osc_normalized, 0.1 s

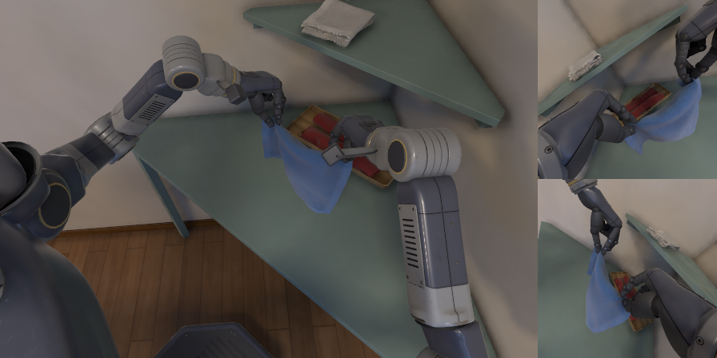R 535 -44 272, 3 24 -97, 65 73 21, 0, tips 15 50 122, 25 62 125, 4 40 121, -10 43 56, -22 42 51. L 535 126 273, 14 -20 -97, -97 18 -17, 0, tips 14 -36 126, 24 -49 125, 7 -52 126, -10 -43 56, -22 -42 51. Base. Camera 144 -233 776, 42 42 -81, 66 -75 -5

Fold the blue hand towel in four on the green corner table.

[0.000, 0.000, 0.000, 0.000, 0.000, 0.000, 0.99, 0.000, 0.000, 0.000, 0.000, 0.000, 0.000, 0.000, 0.000, 0.000, 0.000, 0.000, 0.000, 0.000, 0.000, 0.000, 0.000, 0.000, 0.000, 0.000, 0.000, 0.000, 1.00, 0.000, 0.000, 0.000, 0.000, 0.000, 0.000, 0.000, 0.000, 0.000, 0.000, 0.000, 0.000, 0.000, 0.000, 0.000, 0.000, 0.000, 0.000]
